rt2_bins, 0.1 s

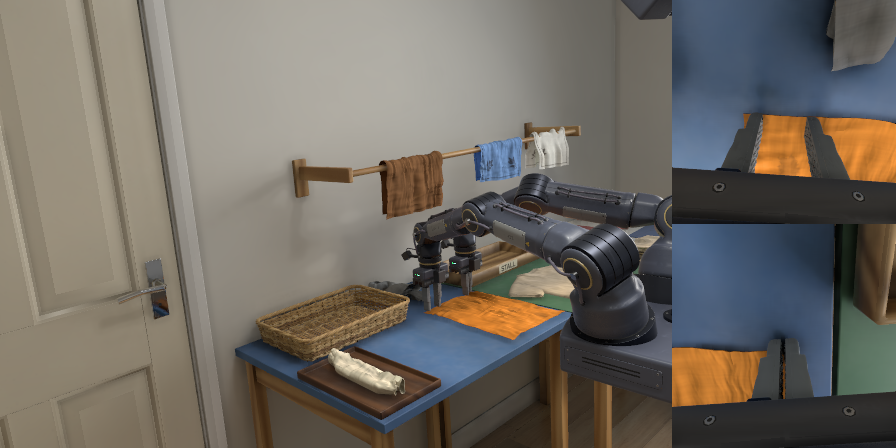R 664 -155 14, 0 0 -100, 0 -100 0, 2. L 664 15 19, 0 1 -100, 0 -100 -1, 36. Base. Camera -456 1273 631, 76 -62 -20, -64 -76 -9

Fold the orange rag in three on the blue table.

0 128 128 128 128 128 128 245 128 128 128 128 128 128 172 128 128 128
